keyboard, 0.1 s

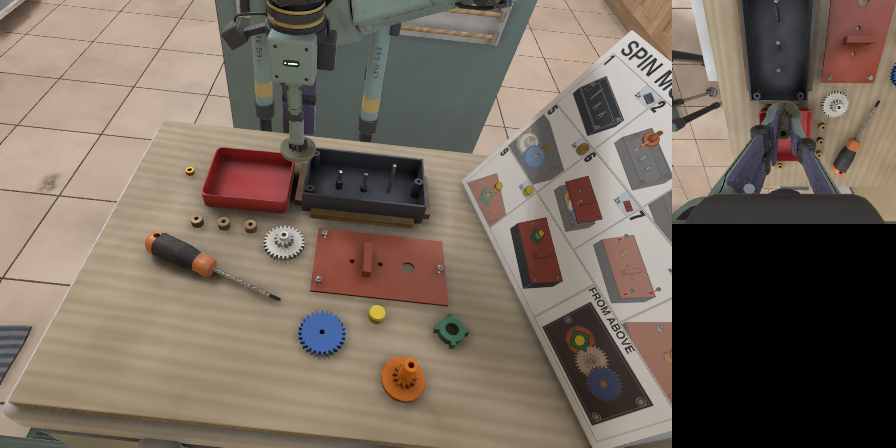R -27 371 472, 1 100 0, -8 1 -100, 13. Base. Camera 516, 5 78 63, 100 -7 0

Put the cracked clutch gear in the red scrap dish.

> a19 f7 w1 x5
